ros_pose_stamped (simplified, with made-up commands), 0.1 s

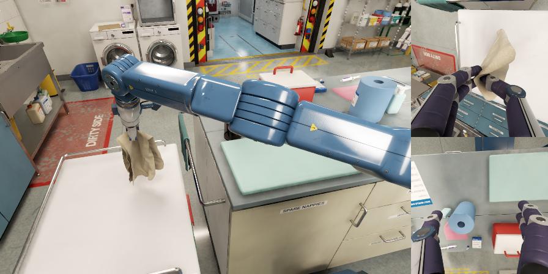R 547 -225 422, 0 0 -100, 0 100 0, 126, tips 0 -75 146, 12 74 147, -12 74 147. L 487 783 266, 39 12 -91, -92 -3 -40, 0, tips 0 8 145, 12 -4 147, -12 -4 148. Camera -136 678 676, 79 -15 -59, -21 -98 -3
right_pose: {position: {x: 0.5465, y: -0.2249, z: 0.4221}, orientation: {x: 0.000, y: -1.000, z: 0.000, w: 0.002}}
right_gripper: {position: 0.1261}
right_thumb: {thumb_x: 0.0000, thumb_y: -0.0749, thumb_z: 0.1456}
right_index: {index_x: 0.0115, index_y: 0.0736, index_z: 0.1467}
right_middle: {middle_x: -0.0115, middle_y: 0.0737, middle_z: 0.1467}
left_pose: {position: {x: 0.4870, y: 0.7831, z: 0.2660}, orientation: {x: -0.711, y: 0.671, z: -0.103, w: 0.182}}
left_gripper: {position: 0.0000}
left_thumb: {thumb_x: 0.0000, thumb_y: 0.0083, thumb_z: 0.1451}
left_index: {index_x: 0.0115, index_y: -0.0040, index_z: 0.1465}
left_middle: {middle_x: -0.0115, middle_y: -0.0036, middle_z: 0.1476}

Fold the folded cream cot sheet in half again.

right_pose: {position: {x: 0.5465, y: -0.2248, z: 0.4222}, orientation: {x: 0.000, y: -1.000, z: 0.000, w: 0.001}}
left_pose: {position: {x: 0.4866, y: 0.7832, z: 0.2658}, orientation: {x: -0.711, y: 0.671, z: -0.103, w: 0.182}}
left_gripper: {position: 0.0003}
left_thumb: {thumb_x: 0.0000, thumb_y: -0.0169, thumb_z: 0.1310}
left_index: {index_x: 0.0115, index_y: 0.0151, index_z: 0.1362}
left_middle: {middle_x: -0.0115, middle_y: 0.0188, middle_z: 0.1356}
